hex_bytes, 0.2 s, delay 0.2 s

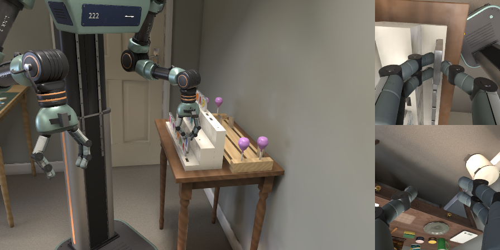R -263 366 615, 15 98 -14, 68 0 74, 56, tips 0 -37 145, 12 36 146, -12 36 146. L 31 490 1120, 5 100 1, -97 5 -23, 5, tips 0 12 145, 12 -11 147, -12 -11 147. Base. Camera 630, 2 37 93, 100 -6 0

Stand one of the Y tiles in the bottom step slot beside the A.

8008008008008008008D48008008008008008008008008007FD7FE82F800800800FFF800800800800800800800800800800800800
